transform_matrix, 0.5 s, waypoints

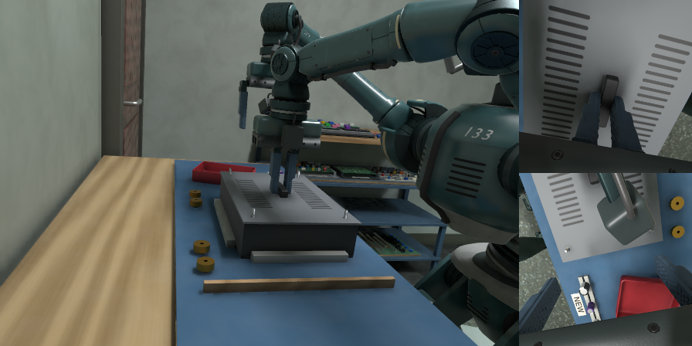R 450 -135 177, -1 7 -100, 100 1 -1, 110. L 456 7 86, -1 0 -100, -100 -1 1, 13. Base. Camera 648 643 272, -22 -94 -24, -97 20 10
right matrix: -0.009 1.000 -0.007 0.450 0.997 0.009 0.071 -0.135 0.071 -0.007 -0.997 0.177; gripper: 0.110
left matrix: 0.011 -1.000 -0.008 0.456 -1.000 -0.011 0.003 0.007 -0.003 0.008 -1.000 0.086; gripper: 0.013
base: 0.000 0.000 0.000

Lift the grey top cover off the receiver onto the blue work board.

left matrix: 0.010 -1.000 -0.007 0.456 -1.000 -0.010 0.003 0.019 -0.003 0.007 -1.000 0.112; gripper: 0.000
